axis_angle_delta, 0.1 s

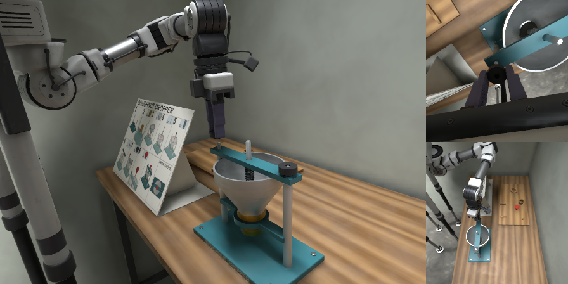R 416 -382 245, 0 0 -100, -51 -86 0, 29. Base. Camera -11 -739 399, 72 62 -31, 63 -77 -8

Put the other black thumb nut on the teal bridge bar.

position: 0.2 -0.2 -0.5; gripper: 0.0
